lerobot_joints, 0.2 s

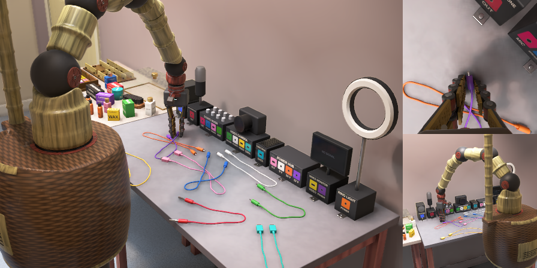R joints -26 43 38 64 0 34 -16, 620 285 820, 0 0 -100, 66 -75 0, 18. Torso joints 329. Base. Camera -467 -1245 1697, 56 71 -43, 78 -62 0
{"j1.pos": -25.7, "j2.pos": 42.9, "j3.pos": 38.1, "j4.pos": 64.3, "j5.pos": 0.1, "j6.pos": 34.3, "j7.pos": -15.9, "grip.pos": 14, "t1.pos": 328.9, "forward.pos": 0.0, "left.pos": 0.0, "turn_left.pos": 0.0}

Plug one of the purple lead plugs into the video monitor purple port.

{"j1.pos": -25.8, "j2.pos": 43.3, "j3.pos": 38.0, "j4.pos": 64.0, "j5.pos": -0.2, "j6.pos": 34.8, "j7.pos": -15.5, "grip.pos": 7, "t1.pos": 328.8, "forward.pos": 0.1, "left.pos": -0.1, "turn_left.pos": 0.0}
